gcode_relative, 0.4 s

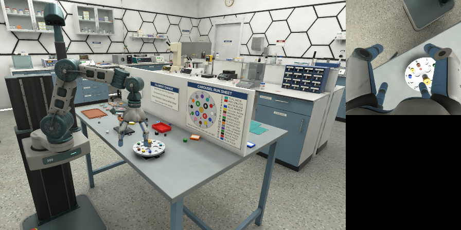R 454 308 976, 3 -10 -99, -24 96 -10, 137, tips 0 -78 158, 79 0 158, 0 78 157, -79 0 158. Base. Camera 1244 -119 1407, -72 61 -33, 64 76 2

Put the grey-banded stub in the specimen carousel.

G91 G1 X-109.3 Y11.1 Z20.1 A1.1 B0.6 C-0.1 S100.6
M100 (thumb) 0.0 13.2 -0.1
M100 (index) -12.1 0.0 -0.1
M100 (middle) 0.0 -13.7 -0.1
M100 (ring) 12.5 0.0 -0.1
